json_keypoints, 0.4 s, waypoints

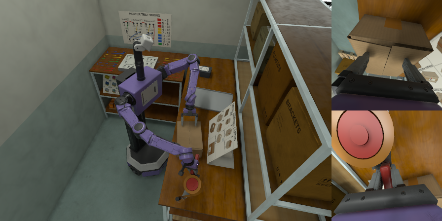R 729 -313 143, 26 15 -95, -94 -17 -28, 26. L 499 10 133, 27 -43 -86, 84 54 0, 94. Base. Camera 927 -859 1276, -42 56 -72, 81 59 -1
{"right": {"points": [698.3, -331.0, 257.5, 751.2, -309.1, 149.6, 707.5, -316.9, 136.5]}, "left": {"points": [466.8, 60.7, 236.8, 547.1, 40.3, 133.0, 451.4, -21.3, 133.4]}, "base": [0.0, 0.0, 0.000]}

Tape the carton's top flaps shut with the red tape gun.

{"right": {"points": [697.4, -360.7, 296.4, 759.2, -322.3, 199.3, 725.7, -317.3, 186.7]}, "left": {"points": [468.5, 60.9, 231.7, 548.6, 41.2, 127.6, 452.9, -20.7, 128.0]}}
